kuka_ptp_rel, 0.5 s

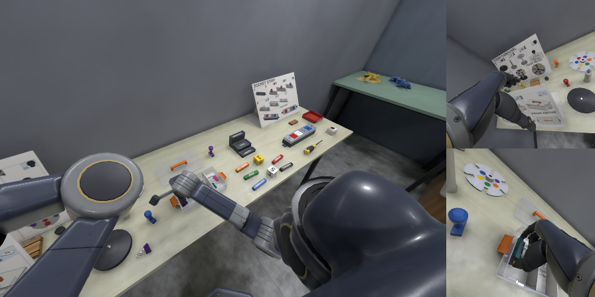R joints 25 22 -52 95 -1 -76 30, 519 -108 42, 0 0 -100, 100 -1 0, 29, tips 15 16 124, 15 75 125, 6 45 63, -10 42 56, -22 42 51. L joints -36 99 57 113 -79 -97 -55, 433 319 374, 0 0 -100, -94 -34 0, 96, tips 15 12 123, 21 -106 124, 4 -106 125, -13 -107 122, -28 -104 102. Torso joints 600. Base. Camera 102 -47 667, 60 -42 -68, -57 -82 0

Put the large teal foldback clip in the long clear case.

R: PTP_REL {A1 0.00, A2 -0.17, A3 0.02, A4 -0.43, A5 -0.13, A6 0.53, A7 -0.02}
R: GRIP(36.0)
R: SET_thumb({thumb_x -1.0, thumb_y -14.7, thumb_z 1.1})
R: SET_index({index_x -1.1, index_y 15.0, index_z 1.2})
